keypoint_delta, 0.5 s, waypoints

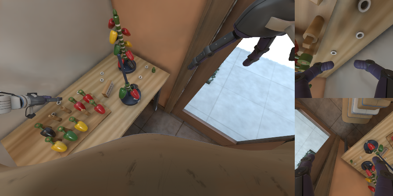R 187 201 200, -1 99 15, -100 0 -9, 126, tips 0 -75 146, 0 74 147. L -538 556 283, 7 83 55, -99 1 11, 39, tips 0 28 130, 0 -28 130. Base. Camera 1436, 0 89 45, 100 0 0

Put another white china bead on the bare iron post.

R501500501498501501499499497t500500500i500500500 L461563495479494498470495518t500501500i500500500 B500500500
